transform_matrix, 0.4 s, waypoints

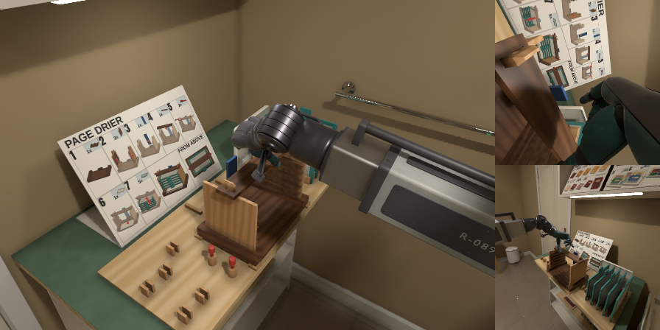R 707 -8 231, 12 -61 -78, 99 12 6, 64, tips 15 -8 122, 17 102 119, 5 42 97, -8 31 78, -18 33 71. Base. Camera 250 539 695, 54 -61 -57, -74 -67 2
matrix: -0.053 0.991 0.121 0.707 0.786 0.117 -0.608 -0.008 -0.616 0.063 -0.785 0.231; gripper: 0.064; thumb: 0.015 -0.008 0.122; index: 0.017 0.102 0.119; middle: 0.005 0.042 0.097; ring: -0.008 0.031 0.078; little: -0.018 0.033 0.071
base: 0.000 0.000 0.000

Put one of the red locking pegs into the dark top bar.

matrix: -0.055 0.990 0.127 0.705 0.787 0.121 -0.605 -0.003 -0.615 0.067 -0.786 0.232; index: 0.015 0.101 0.119; middle: 0.006 0.037 0.088; ring: -0.008 0.031 0.077
